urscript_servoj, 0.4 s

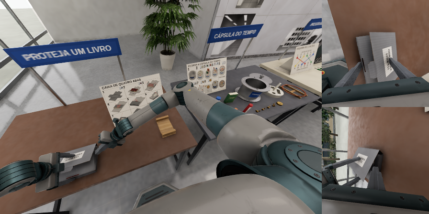R joints 72 11 -109 102 -132 25 -66, 467 228 59, 3 77 -64, -3 -64 -77, 0. L joints 67 75 -101 137 -139 66 162, 432 362 53, 32 -1 -95, 95 -4 32, 105. Torso joints 764. Base. Camera 129 -27 688, 63 -24 -74, -36 -93 0
servoj([1.2503, 0.1920, -1.8977, 1.7887, -2.3102, 0.4320, -1.1509]) # right
rq_move(255) # right
servoj([1.1627, 1.3051, -1.7642, 2.3900, -2.4190, 1.1480, 2.8228]) # left
rq_move(46) # left
set_torso([0.764])
set_base([0.000, 0.000, 0.0000])

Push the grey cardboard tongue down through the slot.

servoj([1.5582, -0.1365, -2.3695, 1.4034, -1.7965, -0.0962, -1.2243]) # right
servoj([1.1547, 1.3081, -1.7663, 2.3932, -2.4290, 1.1446, 2.8273]) # left
rq_move(56) # left
set_base([0.000, 0.000, -0.0002])
